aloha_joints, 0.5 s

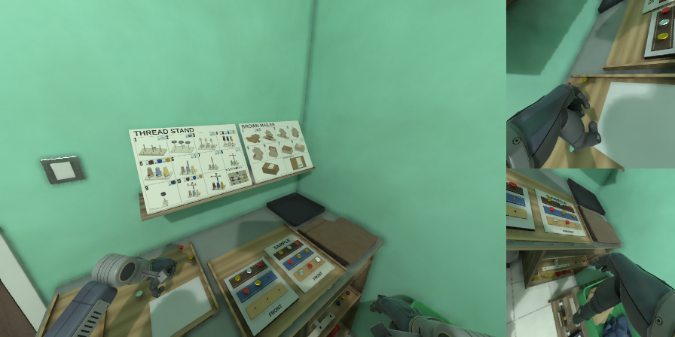R joints 93 15 -56 135 22 -102 -3, 345 -363 107, 5 -4 -100, 95 -31 6, 96, tips 15 -12 123, 21 106 124, 4 106 125, -13 107 122, -28 104 102. L joints 50 48 -59 88 43 -73 0, 573 247 55, 0 -1 -100, -96 28 0, 16, tips 17 -25 106, 17 -69 108, 7 -43 74, -10 -40 66, -22 -39 60. Torso joints 532. Base. Camera 125 -10 635, 94 -10 -34, -10 -99 0
[0.870, 0.833, -1.031, 1.530, 0.748, -1.281, 0.005, 0.17, 0.017, -0.025, 0.106, 0.017, -0.069, 0.108, 0.007, -0.043, 0.074, -0.010, -0.040, 0.066, -0.022, -0.039, 0.060, 1.624, 0.269, -0.971, 2.355, 0.389, -1.773, -0.059, 1.00, 0.015, -0.012, 0.123, 0.021, 0.106, 0.124, 0.004, 0.106, 0.125, -0.013, 0.107, 0.122, -0.028, 0.104, 0.102, 0.532, 0.000, 0.000, 0.000]

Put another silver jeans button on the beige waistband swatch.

[1.002, 0.865, -0.975, 1.356, 0.899, -1.230, -0.289, 0.17, 0.017, -0.025, 0.107, 0.017, -0.069, 0.108, 0.007, -0.043, 0.074, -0.010, -0.040, 0.066, -0.021, -0.039, 0.060, 1.623, 0.270, -0.971, 2.355, 0.389, -1.773, -0.059, 1.00, 0.015, -0.012, 0.123, 0.021, 0.106, 0.124, 0.004, 0.106, 0.125, -0.013, 0.107, 0.122, -0.028, 0.104, 0.102, 0.532, 0.000, 0.000, 0.000]
